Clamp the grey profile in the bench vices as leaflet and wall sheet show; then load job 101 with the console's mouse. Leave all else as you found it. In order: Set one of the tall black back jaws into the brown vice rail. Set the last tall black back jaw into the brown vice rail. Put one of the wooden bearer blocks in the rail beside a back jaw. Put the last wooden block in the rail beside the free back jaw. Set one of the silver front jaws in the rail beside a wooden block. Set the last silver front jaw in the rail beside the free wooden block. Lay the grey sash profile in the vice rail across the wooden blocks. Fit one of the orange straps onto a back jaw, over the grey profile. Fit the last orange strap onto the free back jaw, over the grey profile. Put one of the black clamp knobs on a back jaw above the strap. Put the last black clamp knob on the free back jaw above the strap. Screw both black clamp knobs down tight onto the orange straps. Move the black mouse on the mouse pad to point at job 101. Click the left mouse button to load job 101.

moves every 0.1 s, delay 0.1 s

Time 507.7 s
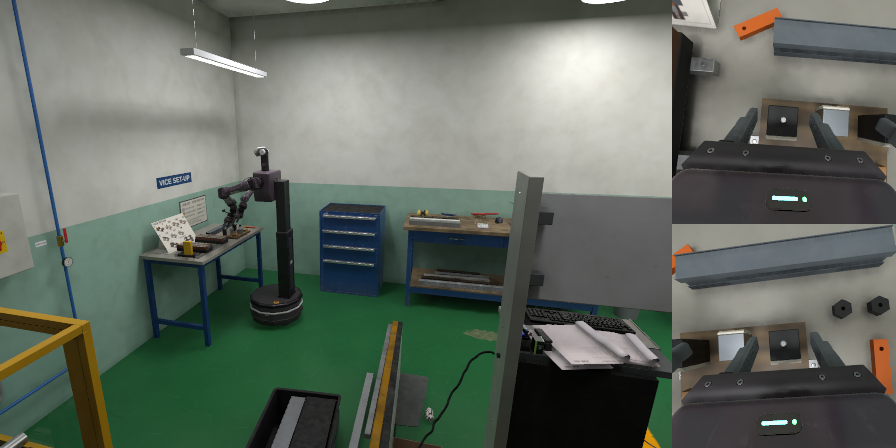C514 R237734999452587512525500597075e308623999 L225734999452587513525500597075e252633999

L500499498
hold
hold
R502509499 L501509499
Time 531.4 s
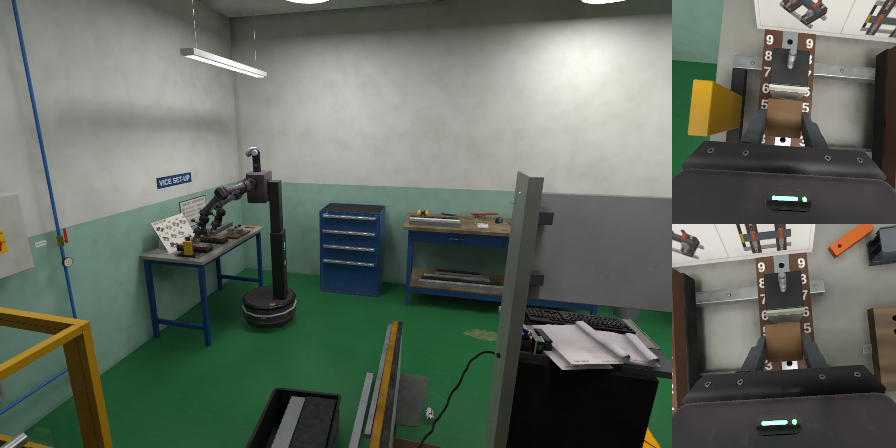C514 R214728999454588512525500597047e260651999 L198728999454588512525500597047e277618969

hold
hold
hold
R501499502 L500499502
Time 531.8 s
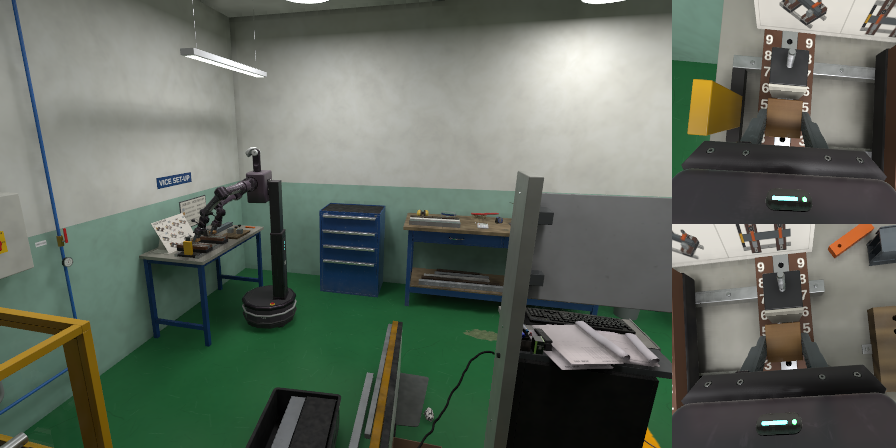C514 R215728999454588512525500597047e260651999 L199728999454588512525500597047e278618969

hold
hold
hold
R502499501
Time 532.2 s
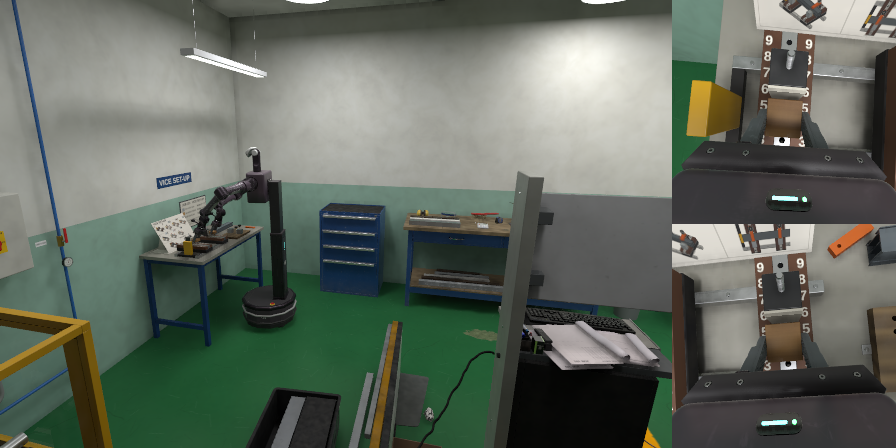C514 R215728999454588512525500597047e260651999 L198728999454588511525500597047e277618969

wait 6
R501500501 L501499502
R500502502 L500501502
R499503503 L499503502
R498503504 L499504502
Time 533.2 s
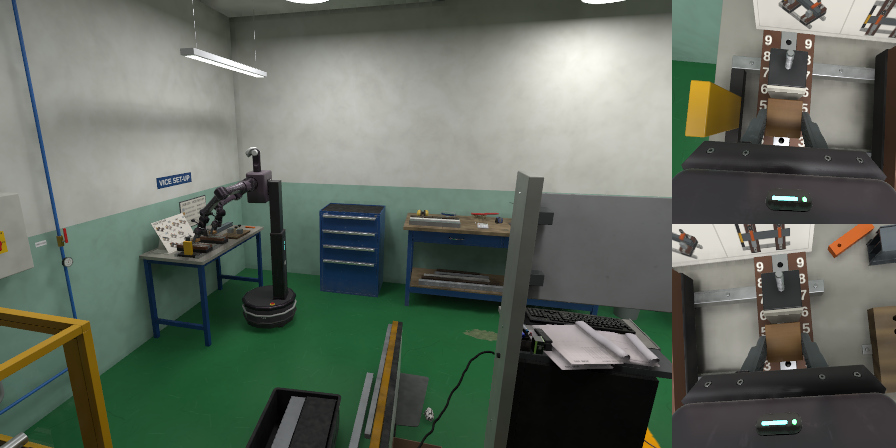C514 R214729999454588512525500597047e260651999 L198728999454588512525500597047e277618970

R498503503 L499504501
R500504502 L499504501
R501504502 L500504501
R501504501 L501504501
